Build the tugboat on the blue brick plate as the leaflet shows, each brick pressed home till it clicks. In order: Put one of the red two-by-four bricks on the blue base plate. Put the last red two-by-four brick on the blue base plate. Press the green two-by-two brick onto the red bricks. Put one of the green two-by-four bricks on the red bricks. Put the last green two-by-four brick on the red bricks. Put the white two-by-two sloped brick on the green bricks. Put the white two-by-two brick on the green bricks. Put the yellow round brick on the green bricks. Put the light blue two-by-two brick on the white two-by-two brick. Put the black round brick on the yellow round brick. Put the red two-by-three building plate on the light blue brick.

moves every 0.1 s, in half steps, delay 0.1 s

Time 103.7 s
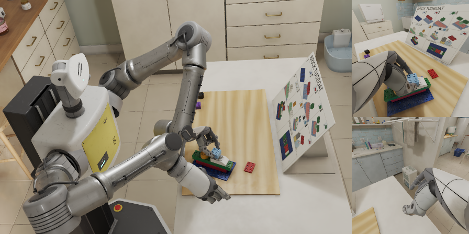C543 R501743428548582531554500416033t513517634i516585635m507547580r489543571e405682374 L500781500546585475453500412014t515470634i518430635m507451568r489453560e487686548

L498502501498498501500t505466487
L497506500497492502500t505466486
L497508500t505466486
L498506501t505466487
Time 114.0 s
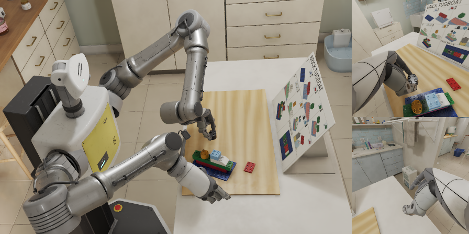C543 R501743428548582531554500416033t513517634i516585635m507547580r489543571e405682374 L497773514534593488460502408015t515472634i516431635m507451568r489454560e488687566

L465536468497508500500t503464486
L480526490497504500500t503464486
L490512500t503464486
Lt503464486
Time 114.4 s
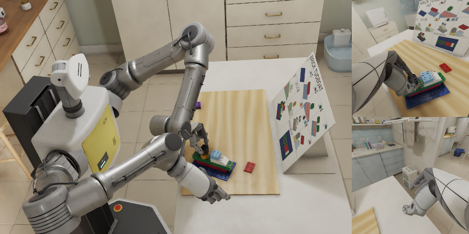C543 R501743428548582531554500416033t513517634i516585635m507547580r489543571e405682374 L490780505533593485455502411015t515472634i516431635m507451568r489454560e491691553

Lt503464486
Lt502464486
Lt502464486
Lt502464486
L501500504t502464486
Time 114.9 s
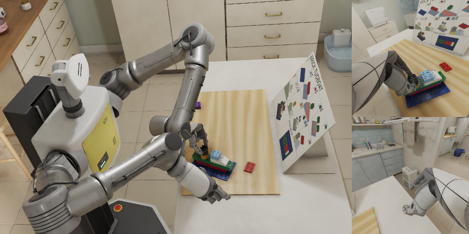C543 R501743428548582531554500416033t513517634i516585635m507547580r489543571e405682374 L489780505533593485454501411015t515472634i516431635m507451568r489454560e491691553

Lt502464486
Lt502464486
Lt502464485
Lt502464485
Lt502464486
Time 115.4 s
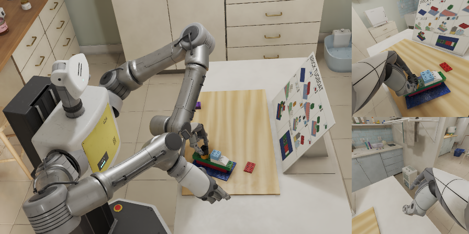C543 R501743428548582531554500416033t513517634i516585635m507547580r489543571e405682374 L490781505533593485454501411015t515472634i516431635m507451568r489454560e491692553

L498502504t502464486
L498506504503498500500t502464486
L498506504t502464486
L497504502t502464486
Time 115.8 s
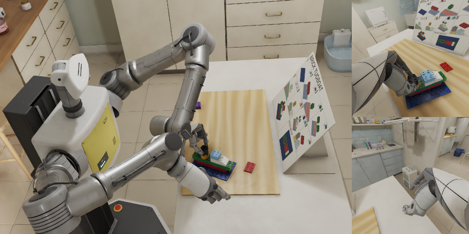C543 R501743428548582531554500416033t513517634i516585635m507547580r489543571e405682374 L490781505533593485455501411015t515472634i516431635m507451568r489454560e491692553

Lt502464486
L495500504t502464486
L496500501t502464486
L497500500t502464486
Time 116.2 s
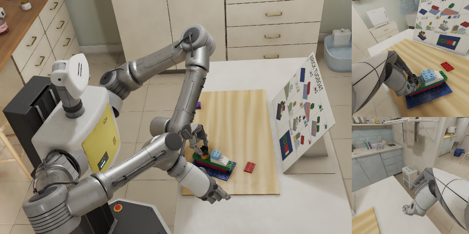C543 R501743428548582531554500416033t513517634i516585635m507547580r489543571e405682374 L489782506533594486455502411015t515472634i516432635m507451568r489454560e491693552

L500500497t502464486
L503500498t502464486
L504500502t502464486
L504500505t502464486
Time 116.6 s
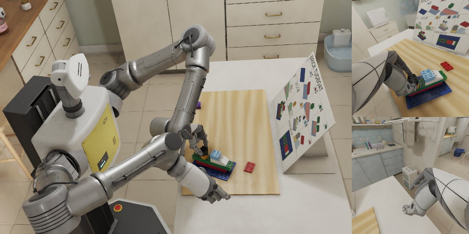C543 R501743429548582531554500416033t513517634i516585635m507547580r489543571e405682374 L489782505532594486455502411015t515472634i516431635m507451568r489454560e491693552

L500500507t502464486i507535483
L497500507t501464486
L496504505t501464486
L496510501t501464486
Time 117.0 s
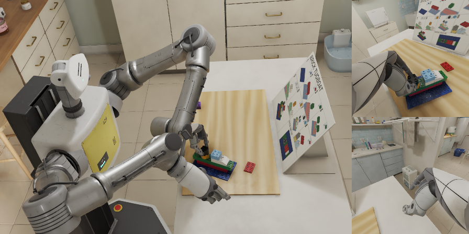C543 R501743428548582531554500416033t513517634i516585635m507547580r489543571e405682374 L490782506532594486455502411015t515472634i516432635m507451568r489454560e491693553

L497516500t501464486
L498520501t501464486
Lt501465486
Lt504465486
